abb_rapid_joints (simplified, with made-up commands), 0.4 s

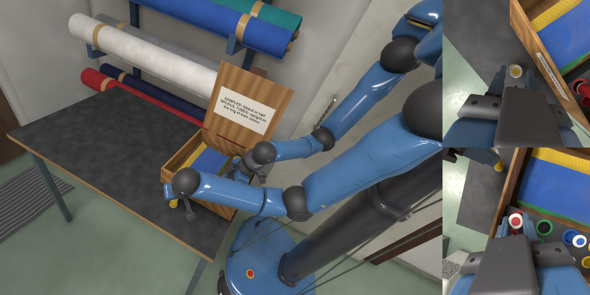R joints -56 13 87 -11 -76 25, 412 192 107, 38 22 -90, 51 -86 1, 29. L joints 22 11 84 22 -85 -65, 539 311 77, 29 -29 -91, -69 -72 1, 43. Torso joints 773. Base. Camera 323 699 753, 19 -72 -67, -87 -44 22
T_ROB_R: MoveAbsJ [-55.5,12.7,86.8,-11.4,-76.0,25.3], v10, fine, tool0;
T_ROB_R: g_MoveTo 29.0;
T_ROB_L: MoveAbsJ [22.0,10.9,84.4,22.0,-85.5,-65.4], v10, fine, tool0;
T_ROB_L: g_MoveTo 43.3;
Set_torso [773.2];
Set_base [0.0,0.0,0.0];

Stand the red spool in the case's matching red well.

T_ROB_R: MoveAbsJ [-55.6,12.6,86.6,-11.5,-75.7,25.4], v10, fine, tool0;
T_ROB_R: g_MoveTo 25.3;
T_ROB_L: MoveAbsJ [22.0,11.0,84.1,22.0,-85.2,-65.5], v10, fine, tool0;
Set_base [0.0,0.1,0.0];
